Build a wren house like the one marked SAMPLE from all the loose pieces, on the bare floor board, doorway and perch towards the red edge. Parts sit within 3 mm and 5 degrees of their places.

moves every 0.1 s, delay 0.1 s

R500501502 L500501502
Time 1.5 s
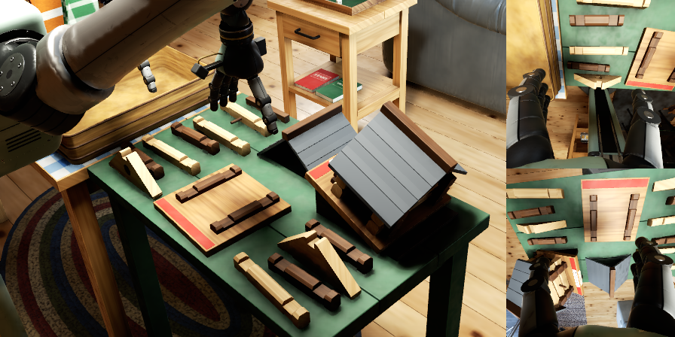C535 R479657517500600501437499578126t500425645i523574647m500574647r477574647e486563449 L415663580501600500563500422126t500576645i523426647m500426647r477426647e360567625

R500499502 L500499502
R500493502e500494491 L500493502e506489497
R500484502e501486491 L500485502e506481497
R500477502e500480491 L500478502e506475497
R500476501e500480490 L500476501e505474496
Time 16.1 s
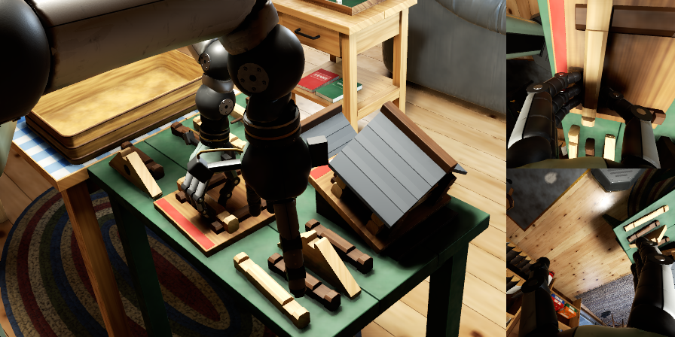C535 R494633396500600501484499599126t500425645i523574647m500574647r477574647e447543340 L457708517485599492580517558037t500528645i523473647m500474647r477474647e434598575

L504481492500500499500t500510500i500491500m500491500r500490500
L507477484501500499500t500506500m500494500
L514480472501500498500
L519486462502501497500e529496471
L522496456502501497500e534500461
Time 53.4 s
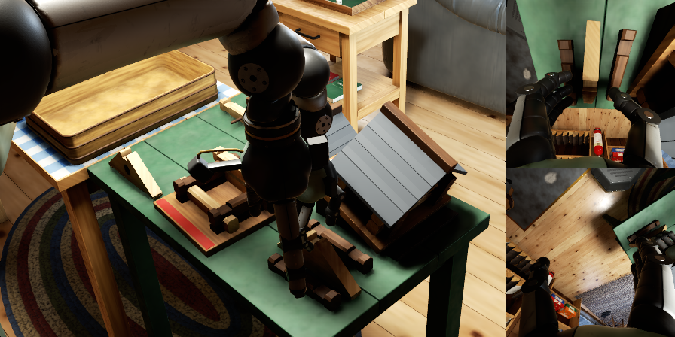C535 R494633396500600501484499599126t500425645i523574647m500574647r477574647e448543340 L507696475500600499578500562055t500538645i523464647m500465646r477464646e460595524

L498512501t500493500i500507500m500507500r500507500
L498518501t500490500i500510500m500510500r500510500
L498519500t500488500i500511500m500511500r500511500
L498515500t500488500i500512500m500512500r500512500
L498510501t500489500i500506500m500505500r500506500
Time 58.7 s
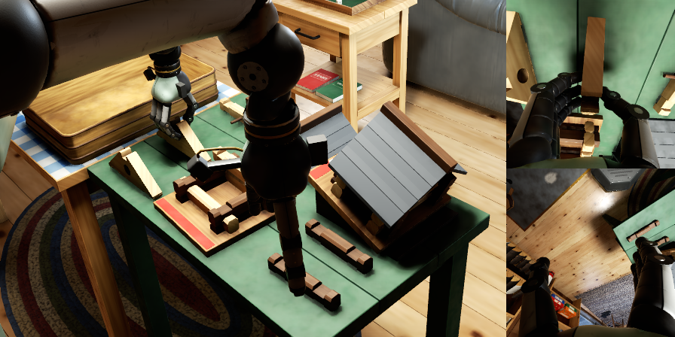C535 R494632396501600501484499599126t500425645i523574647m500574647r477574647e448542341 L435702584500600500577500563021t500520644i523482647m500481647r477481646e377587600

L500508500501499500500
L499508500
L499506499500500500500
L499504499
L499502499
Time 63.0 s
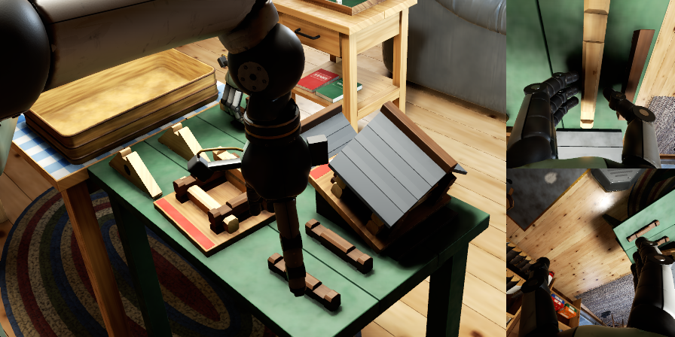C535 R494632396500600501484499599126t500425645i523574647m500574647r477574647e447542340 L475714616499600500581500559037t500528644i523474647m500474647r477474646e421599585

hold
hold
L499499499
Lt500499500i500502500m500502500r500501500
Lt500496500i500505500m500505500r500505500
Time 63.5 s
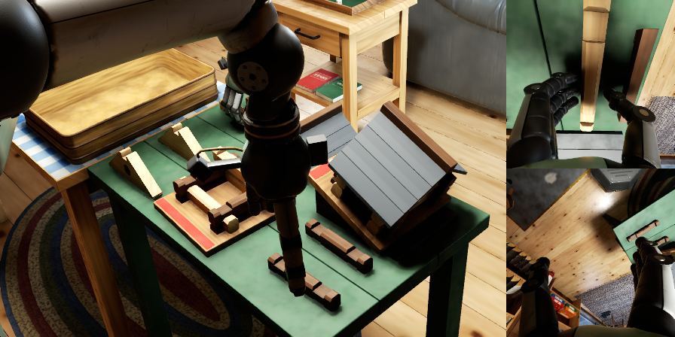C535 R494632396501600501484499599126t500425645i523574647m500574647r477574647e447542340 L475715616500600500581500559036t500528644i523474647m500474647r477474646e421600585

Lt500492500i500505500m500505500
Lt500496500i500505500m500505500r500505500
Lt500496500i500505500m500505500r500505500
Lt500496500i500504500r500504500
Lr500503500
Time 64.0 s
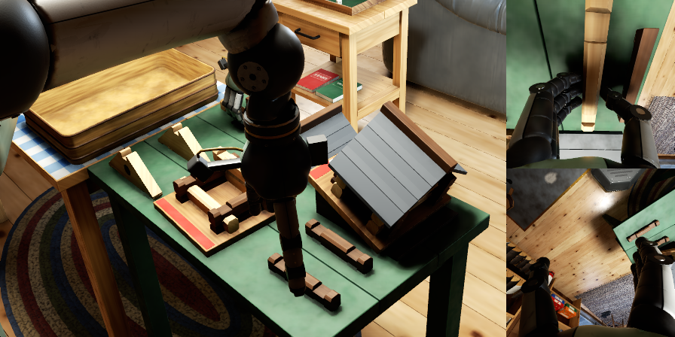C535 R494632396500600501484499599126t500425645i523574647m500574647r477574647e447542340 L475715616500600500581500559023t500522645i523481647m500481647r477481647e421600585

Lt500494498i500504499m500504499r500503499
Lt500487495i500507497m500508497r500506498
Lt500483493i500509496m500509496r500508497
Lt500486494i500508497m500508497
Lt500485495i500508498m500509498r500508498
L498497499i500509498
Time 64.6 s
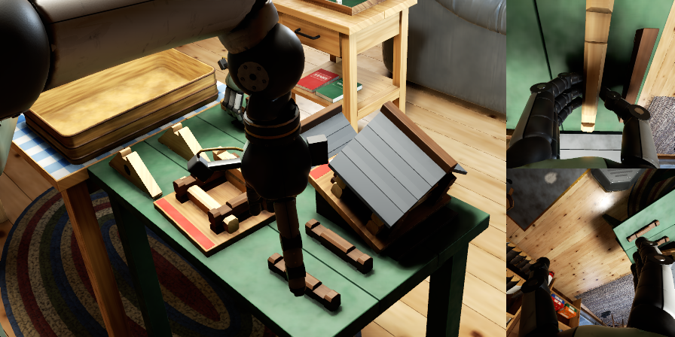C535 R494632396500600501484499599126t500425645i523574647m500574647r477574647e447542340 L475715616500600500581500559021t500521644i523482646m500482646r477482646e421600585

L498493498m500509497
L498487495
L497479485t500487495i500508497
L495473474i500507498m500508498r500507498
L493473462t500488496m500507498r500506498
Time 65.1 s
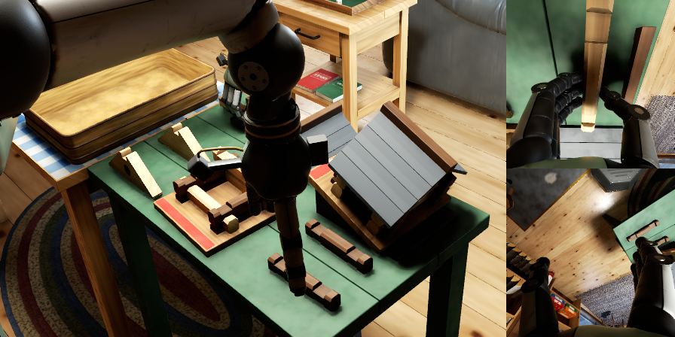C535 R494632396500600501484499599126t500425645i523574647m500574647r477574647e447542340 L474708612500600501581500559021t500521644i523482647m500482647r477482646e414593590

L491476453i500506498
L491477449499500500500t500489496e484485507
L491477448
L491478447m500507498
L491479446t500490497r500505498
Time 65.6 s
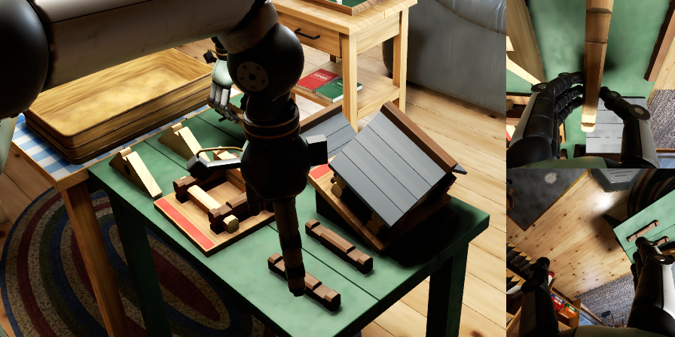C535 R494632396500600501484499599126t500425645i523574647m500574647r477574647e447542340 L468696586500600501581499559021t500521644i523482647m500482647r477482646e405586594

L491481446499501500500m500506498
L490483446
L490488447
L490493444e518499494
L490497444e523499492
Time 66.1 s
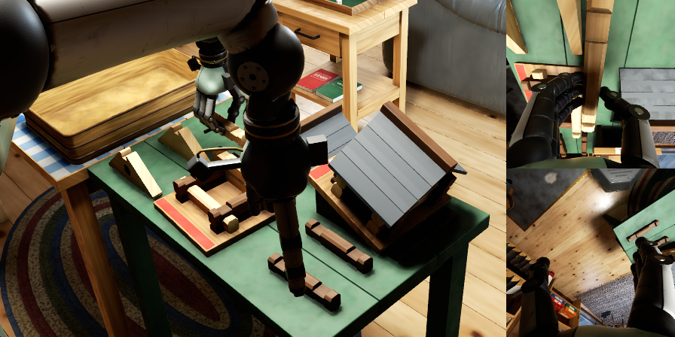C535 R494632396500600501484499599126t500425645i523574647m500574647r477574647e447542340 L462687558501600500581499559021t500521645i523482647m500482647r477482646e408584593

L490499445e529501488
L490502445499500500500
L490505445
L490511453
L492516463
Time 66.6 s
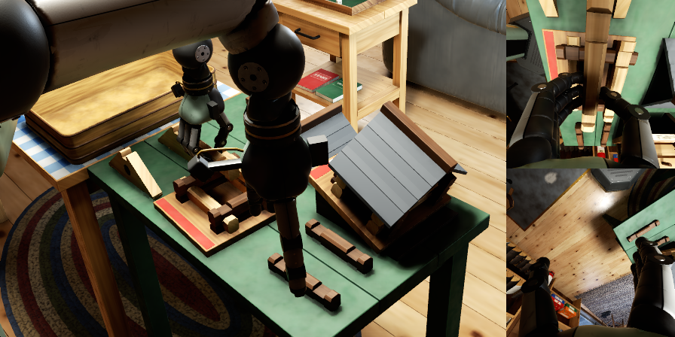C535 R494632396501600501484499599126t500425645i523574647m500574647r477574647e447543341 L456689529501600500581500558021t500521645i523482647m500482647r477482646e423588585

L496516478
L497513489
L498507497
hold
L499499500
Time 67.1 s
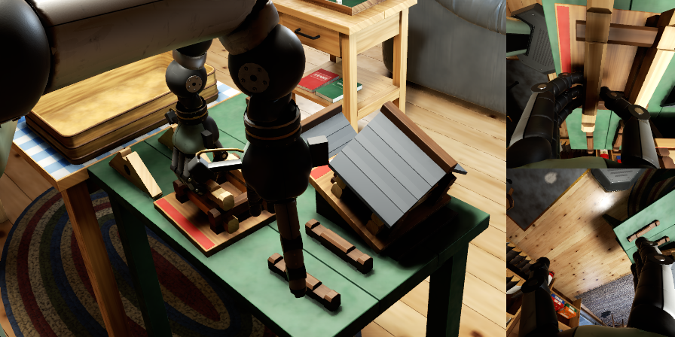C535 R494633396500600501484499599126t500425645i523574647m500574647r477574647e447543340 L454696520501600499581500559021t500521645i523482647m500482647r477482646e428592581

hold
hold
hold
L499499501
hold
hold
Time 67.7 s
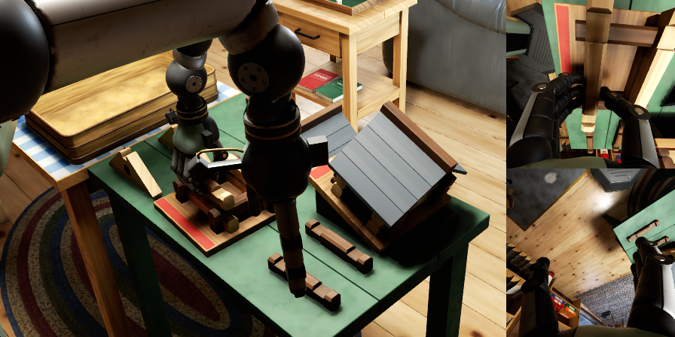C535 R494633396500600501484499599126t500425645i523574647m500574647r477574647e447543340 L454696520501600499581500559021t500521645i523482647m500482647r477482646e428592581

hold
L500502500500500501500
L501504500501500503500
L501507500
L500509500
L498509500e502503498
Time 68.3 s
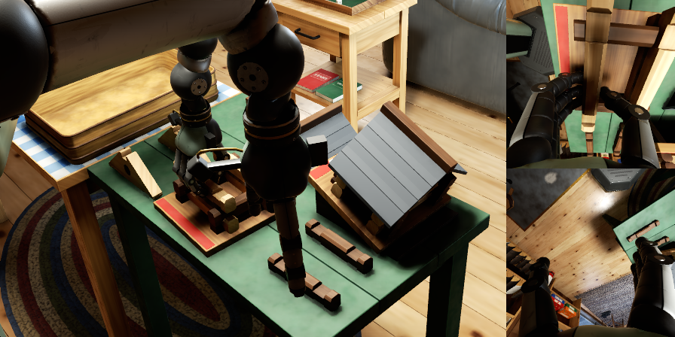C535 R494633396500600501484499599126t500425645i523574647m500574647r477574647e447543340 L455698520498600500581502558021t500521645i523482647m500482647r477482646e430594579

L498507500e503501497
L499505500
L499504500
hold
hold
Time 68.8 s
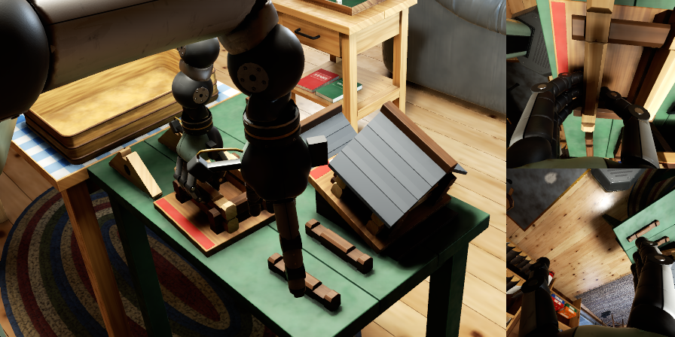C535 R494633396500600501484499599126t500425645i523574647m500574647r477574647e447542340 L455702520498600500581502559021t500521645i523482647m500482647r477482646e430595578

L499499500
hold
hold
hold
L499500500t500491497i500505498m500505498r500504499
Lt500496499i500502500m500502500r500502500
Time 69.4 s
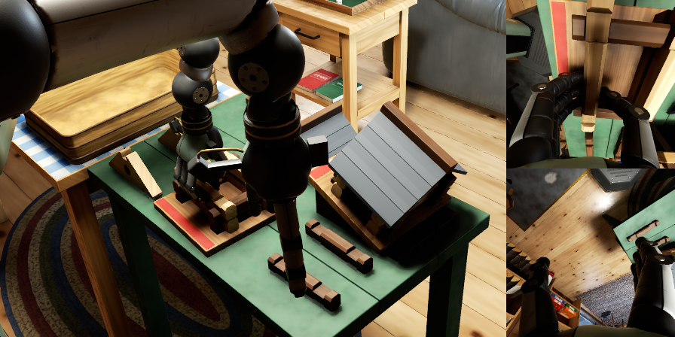C535 R494633396500600501484499599126t500425645i523574647m500574647r477574647e447542340 L455702520498600500581502559021t500521645i523482647m500482647r477482646e430595578

Lt500501500i500499500m500499500r500499500
hold
Lt500501500i500499500m500499500
Lt500501500i500499500m500499500r500499500
Lt500502500i500498500m500498500r500497500
Lt500507500i500492500m500493500r500494500
Lt500509500i500488500m500490500r500491500
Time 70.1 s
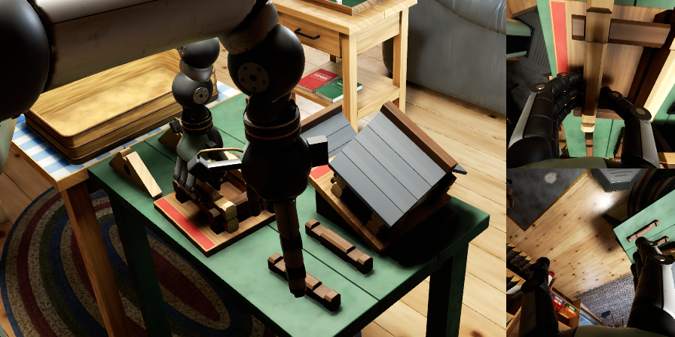C535 R494633396500600501484499599126t500425645i523574647m500574647r477574647e447542340 L455702520498600500581502559029t500525645i523478647m500478647r477478646e430595578

Lt500511500i500488500m500488500r500489500
Lt500510500i500490500m500489500r500489500
hold
Lt500504500
hold
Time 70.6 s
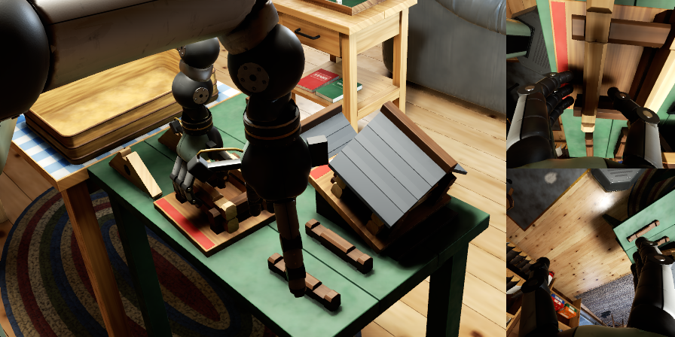C535 R494633396500600501484499599126t500425645i523574647m500574647r477574647e447542340 L455702520498600500581502559055t500537645i523465647m500464647r477465646e430595578

hold
L499497500
L499495500
L499490500
L499486500
L501485499
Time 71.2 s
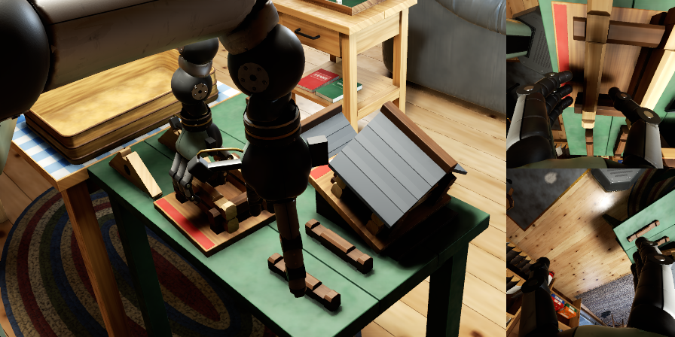C535 R494633396500600501484499599126t500425645i523574647m500574647r477574647e447542340 L455698520498600500581502559056t500537645i523464647m500464647r477464646e430593579

L503487497
L510488487
L520489476500499500500
L528493467500498500500
L534498461500497499500e537501461
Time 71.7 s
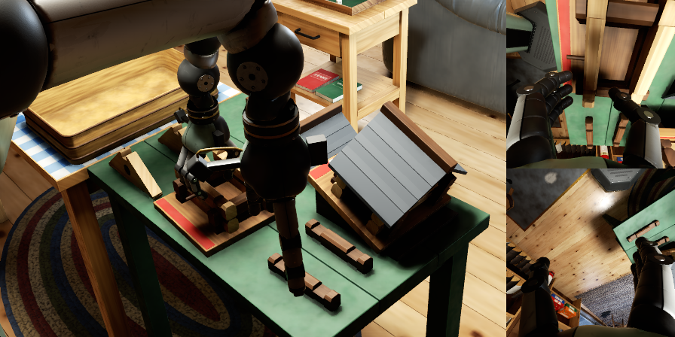C535 R494632396501600501484499599126t500425645i523574647m500574647r477574647e448542341 L463692511498600500580502560056t500537645i523464647m500464647r477464646e438591571

L535502459
L537504457500498499500
L535508458500498499500
L534511460500498499500
L534514461500498499500
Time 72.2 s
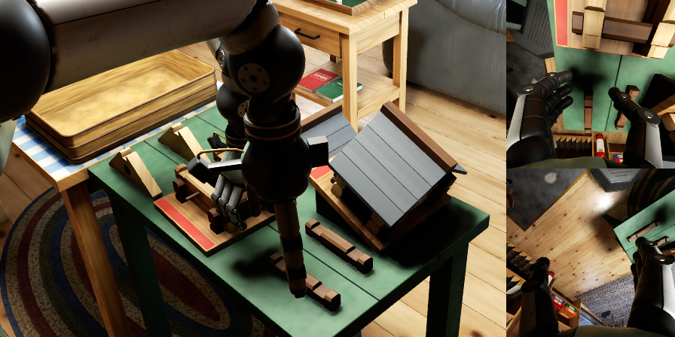C535 R494633396501600501484499599126t500425645i523574647m500574647r477574647e447542340 L482696487498600500578501563056t500537645i523464647m500464647r477464646e454595547

L534516460500497499500
L533515462
L531514464500498498500
L524510473
L515506483
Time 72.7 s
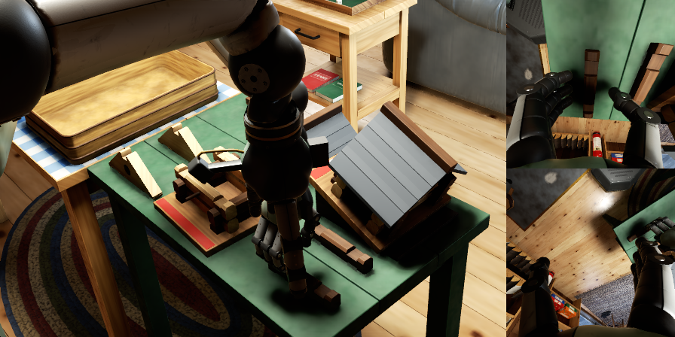C535 R494633395500600501484499599126t500425645i523574647m500574647r477574647e447542340 L498704467499600500575501566056t500537645i523464647m500464647r477464646e459601520

L507502493
hold
hold
hold
hold
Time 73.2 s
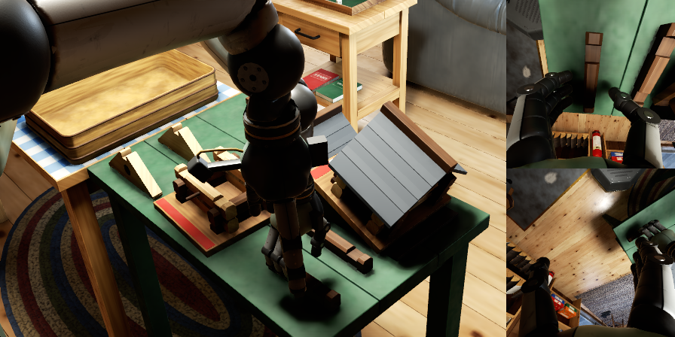C535 R494633396501600501484499599126t500425645i523574647m500574647r477574647e447542341 L500705465500600500575500566056t500537645i523464647m500464647r477464646e459601517

hold
hold
L498499502
hold
hold
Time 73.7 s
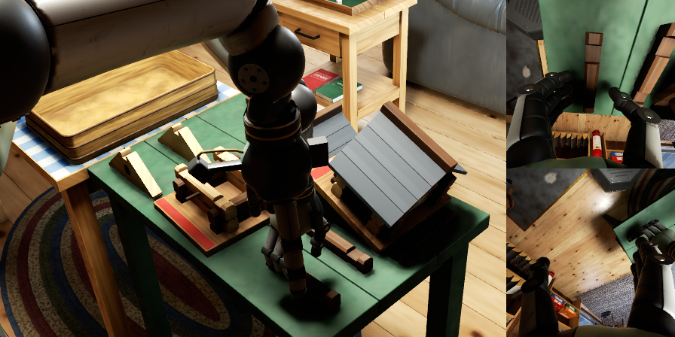C535 R494633395500600501484499599126t500425645i523574647m500574647r477574647e447542340 L500705465500600500575500566056t500537645i523464647m500464647r477464646e459601517

hold
L499506501500499499500t500499500i500501500m500502500r500501500
L499514501t500496500i500505500m500505500r500504500
L498520501t500492500i500508500m500508500r500508500
L499521500t500489500i500511500m500510500r500510500
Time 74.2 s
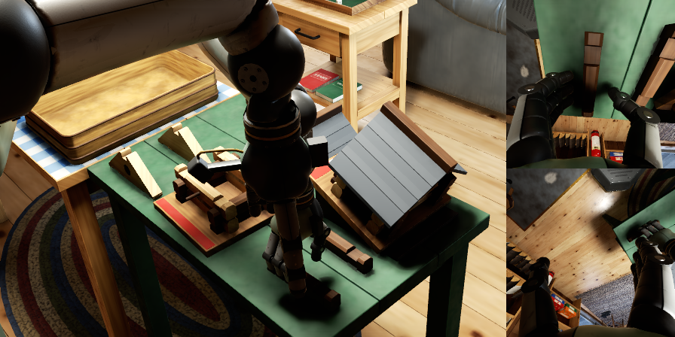C535 R494633395500600501484499599126t500425645i523574647m500574647r477574647e447542340 L500710465500600500575500567049t500534645i523468647m500468647r477468647e459605516

L499517500t500488500i500511500m500511500r500511500
L498512501t500488500i500511500m500512500r500512500
Lt500495500i500506500m500506500r500505500
L499501501t500495500i500504499m500505499r500505500
Lt500496499r500501500
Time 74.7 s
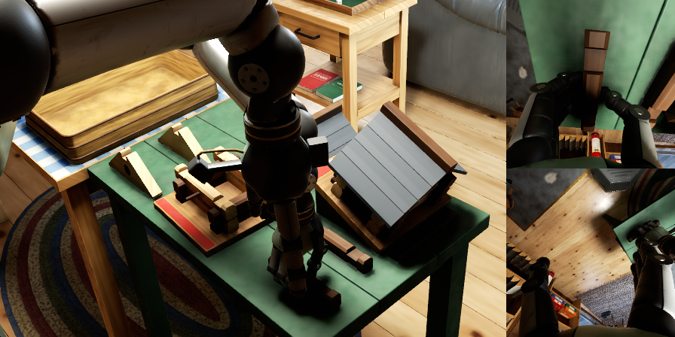C535 R494633395500600501484499599126t500425645i523574647m500574647r477574647e447542340 L500716465500600500574500567024t500522645i523481647m500480647r477480647e458608514

L498498500t500490497i500505498m500506498r500504499e501497497
L497494501500499500500t500486494i500507497m500508497r500507497
L497489504500498500500t500487495i500507498
L493480511500495500500m500508498r500507498
L488472518500491500500t500487495i500508498
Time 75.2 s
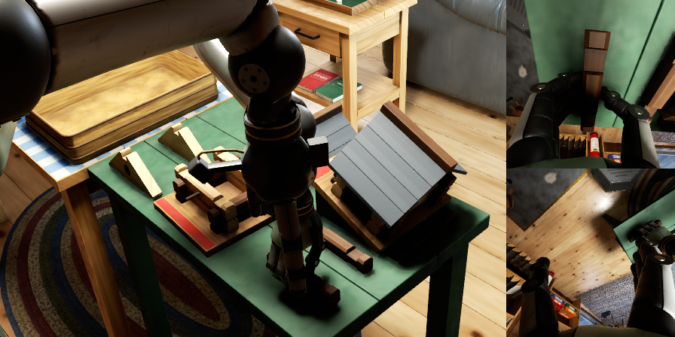C535 R494633395500600501484499599126t500425645i523574647m500574647r477574647e447542340 L499711467500600500572499569021t500520644i523482646m500482647r477481646e458605518

L483467525499487500500r500507498
L479465531499484500500
L477465535500481500500e491481545
L476468535500481501500e491475539
L476474535500481501500t500488496i500507498e488476538
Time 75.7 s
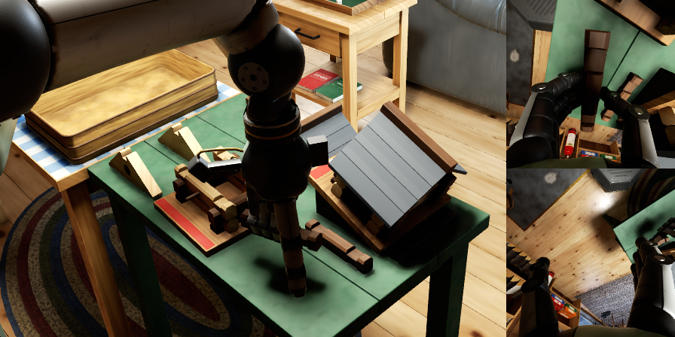C535 R494632396500600501484499599126t500425645i523574647m500574647r477574647e447542340 L489693483501600500548500588021t500520644i523482646m500482647r477481646e455594542

L476481535500481501500e486479535
L476488536500481501500e483484534
L476494535500481501500e481492532
L475497536500480501500
L476497535500481501500
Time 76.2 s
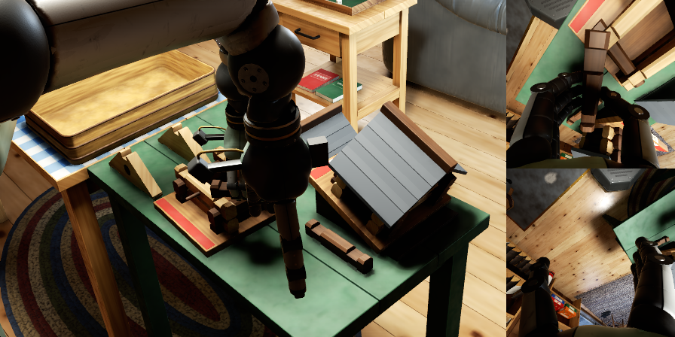C535 R494633396500600501484499599126t500425645i523574647m500574647r477574647e447542340 L477688503501600500513500599021t500520644i523482646m500482647r477481646e446588562

L476497535500481500500
L475498536500481500500
L475498535500481500500
L477498534500481500500
L477498534500482501500
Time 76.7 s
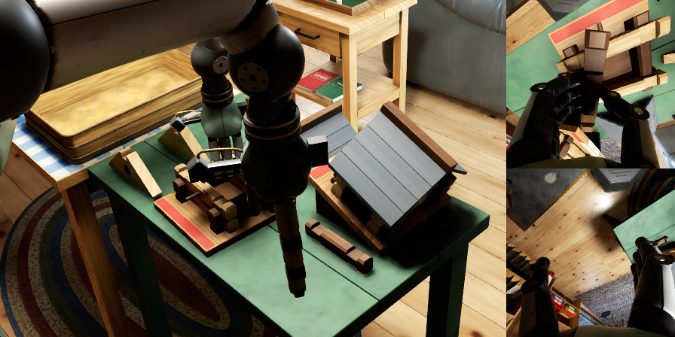C535 R494632396500600501484499599126t500425645i523574647m500574647r477574647e447542340 L466687522501600499477501597021t500520644i523482646m500482647r477481646e430588580

L476498534500482501500e467496522
L477500534500482500500
L478503533500482500500
L481508526500485500500
L485512521500488500500
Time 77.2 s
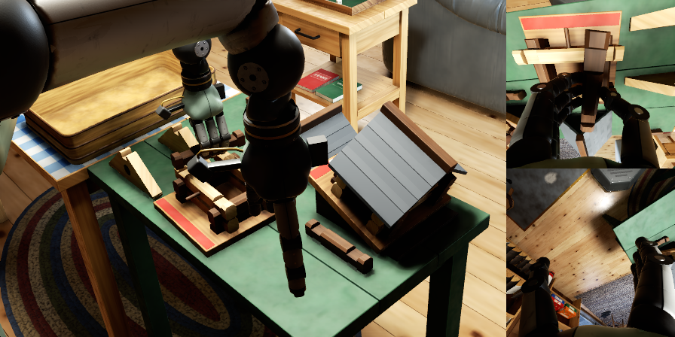C535 R494632396501600501484499599126t500425645i523574647m500574647r477574647e447542340 L455688540501600499447501585021t500520644i523482646m500482647r477481646e411588592

L491512513500493500500
L495510507501496500500
L498505502
L498501499500500500500
hold
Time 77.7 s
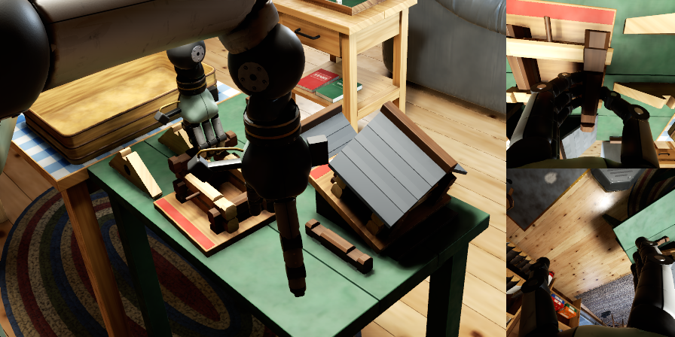C535 R494633396500600501484499599126t500425645i523574647m500574647r477574647e448542341 L453693544501600500441501581021t500520644i523482646m500482647r477481646e408590593

hold
L499499500
hold
L500500499
hold
L500499499
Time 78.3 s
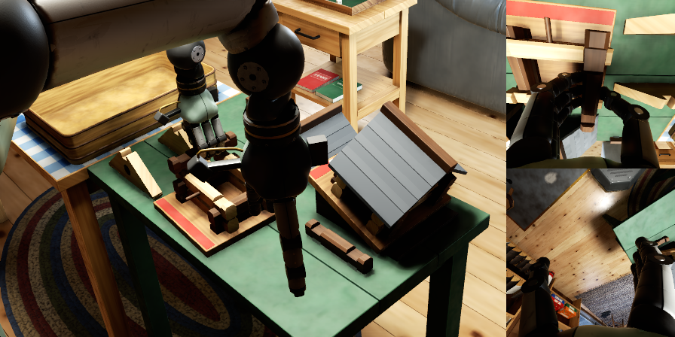C535 R494632396500600501484499599126t500425645i523574647m500574647r477574647e447542340 L453693544501600499441501581021t500520644i523482646m500482647r477481646e408590593

hold
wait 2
L500501499499499499500
L500504499
L500507499
L500509500
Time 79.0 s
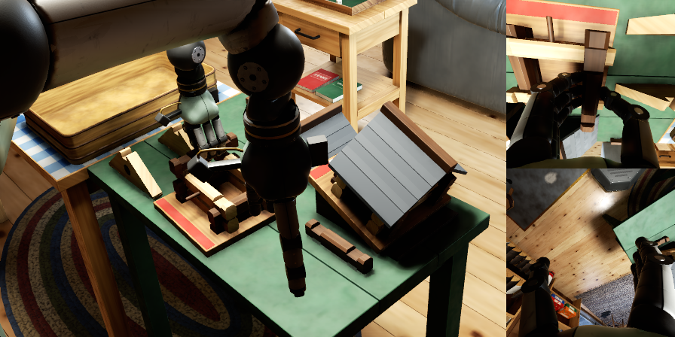C535 R494632396500600501484499599126t500425645i523574647m500574647r477574647e447542340 L453694544501600498440502580021t500520644i523482646m500482647r477481646e408591593

L499509500
L498507500t500489496i500506499
L498505499
L499504499
hold
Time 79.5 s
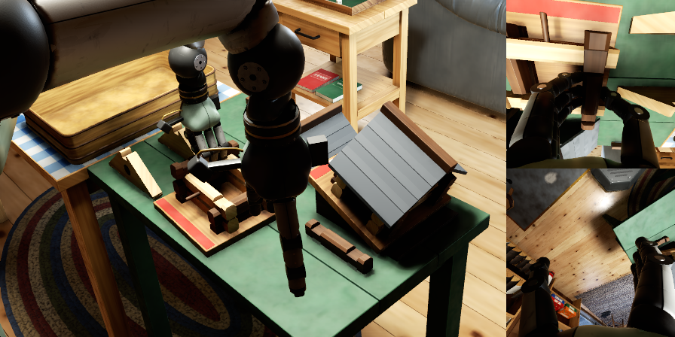C535 R494632396501600501484499599126t500425645i523574647m500574647r477574647e448542340 L453698544502600498440502580021t500521644i523482647m500482647r477482646e408592592

hold
hold
L498502500t500494498i500503499m500503499r500503499
L498501500t500499500i500500501m500500501r500500501
Lt500501500i500499500m500499500r500499500
L499500500
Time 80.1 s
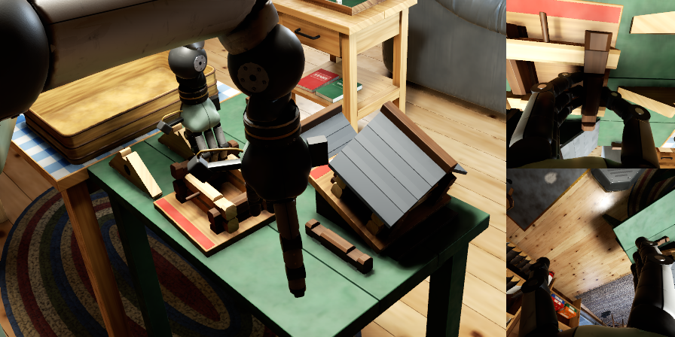C535 R494633396500600501484499599126t500425645i523574647m500574647r477574647e448542341 L453698544502600498440502580024t500522645i523481647m500481647r477481646e408592592

L499499500t500501499i500499499m500499499r500499499
L499498500t500501500i500499500r500499500
Lt500505500i500495500m500495500r500495500
L499496499t500509500i500490500m500490500r500491500
L500493498t500511500i500488499m500488500r500488500
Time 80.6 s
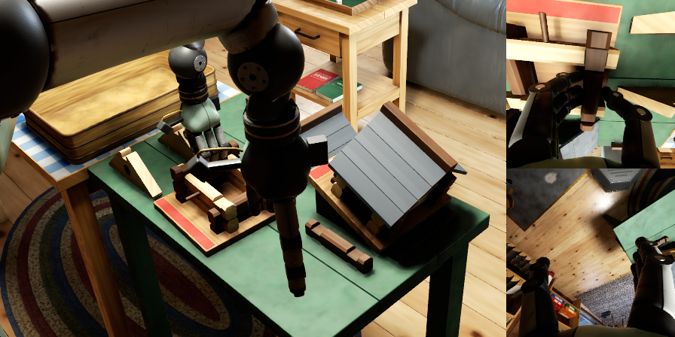C535 R494632396501600501484499599126t500425645i523574647m500574647r477574647e447542340 L453698544501600498440502580033t500527645i523476647m500476647r477476646e408592593

L501488496500502500500t500512500i500488500m500488500r500488501
L504482489500506499500t500512500i500488500m500488500r500488500e508492498
L509477482500510498500t500512500i500488500m500488500r500488500e515489495
L513479475500514498500t500513500i500488500m500488500r500488500
L516483469500518498500t500513500i500488500m500489500r500488500
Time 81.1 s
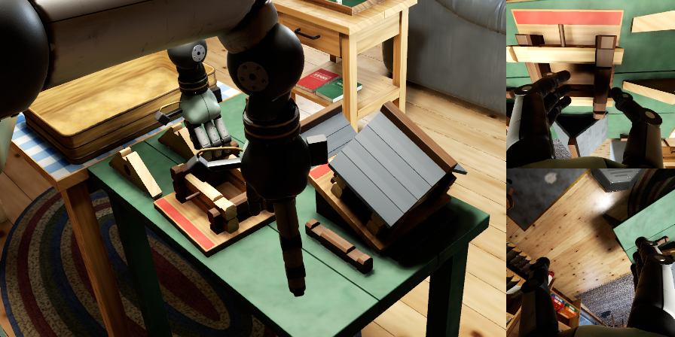C535 R494632396501600501484499599126t500425645i523574647m500574647r477574647e448542341 L457689536504600498452504588068t500544645i523458647m500458647r477458646e413588591

L518487468499519498500t500513500i500489500m500489500r500488500
L520488468499519497500t500512500i500489500m500489500r500488500
L520490470499519497500t500513500i500489500m500488500r500489500
L520490470499519497500t500512500i500489500m500488500r500489500e527494483
L521490471499519498500t500509500i500491500m500491500r500491500
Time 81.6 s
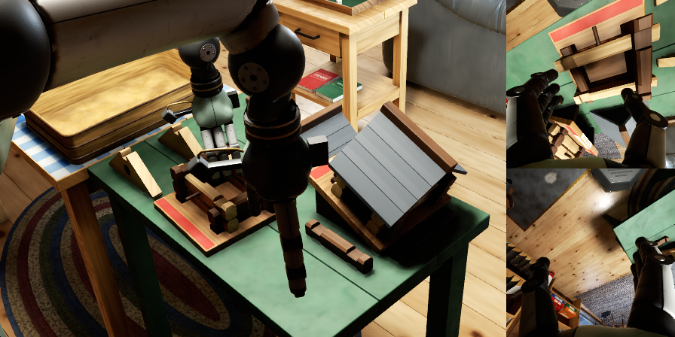C535 R494633396500600501484499599126t500425645i523574647m500574647r477574647e448542340 L467683519507600495487506599104t500562645i523440647m500440647r477440647e428586582

L523490472498519498500t500506500
L524490473498519497500t500504500
L525490474498519497500t500501500
L525490475498519498500
L526490476498519498500
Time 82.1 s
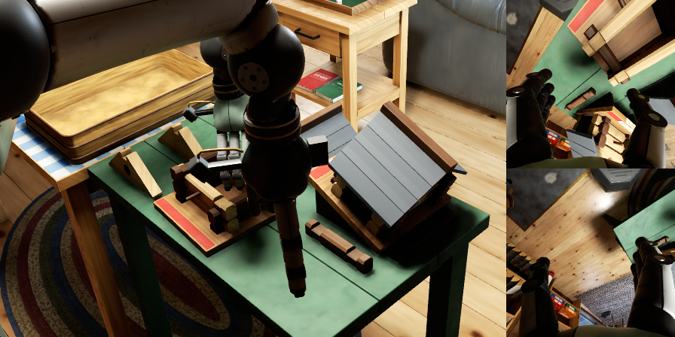C535 R494633396501600501484499599126t500425645i523574647m500574647r477574647e447542340 L480678503508599489523509597114t500567645i523435647m500435647r477434647e439584571

L527490477498519498500
L528490478498519498500e520492478
L529490479497519498500e518491477
L529491480497519498500
L531492480497519499500
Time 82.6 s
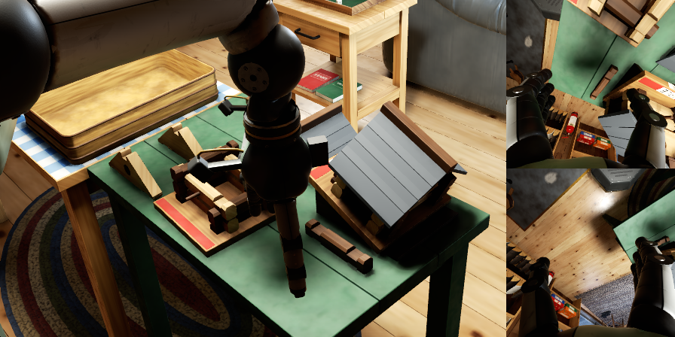C535 R494632396501600501484499599126t500425645i523574647m500574647r477574647e448542340 L496672491505598482556512582114t500567645i523435647m500435647r477434647e449580559

L531495482498519499500
L528501485498517499500
L524508487498514499500
L516511492498510499500
L508510496499506499500
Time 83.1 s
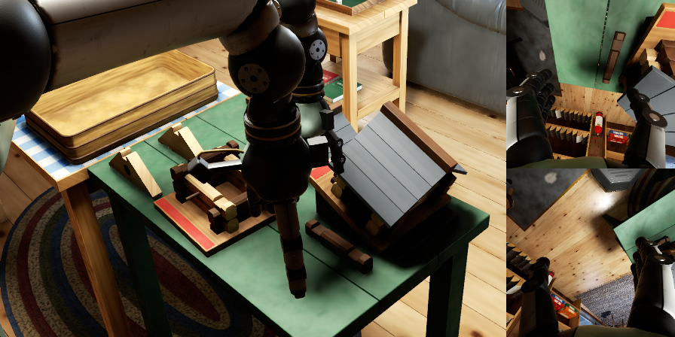C535 R494633395500600501484499599126t500425645i523574647m500574647r477574647e447542340 L509674482500598478577514562114t500567645i523435647m500435647r477434647e456581544

L502505500
hold
L499499501
hold
L499502500
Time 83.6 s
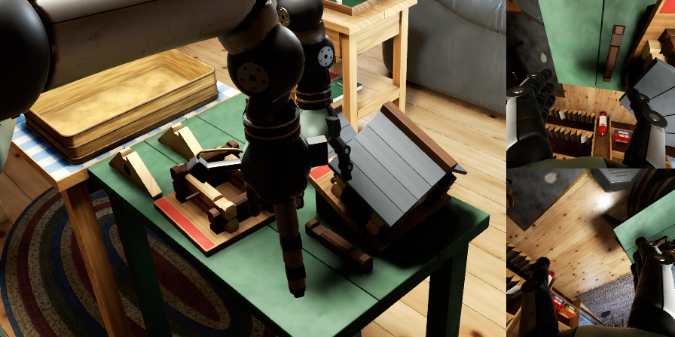C535 R494632396501600501484499599126t500425645i523574647m500574647r477574647e447542340 L510676481500597478578514560114t500567645i523435647m500435647r477434647e457581543

L498516500
L497531500
L497539500
L498538500
L499536502500500499500
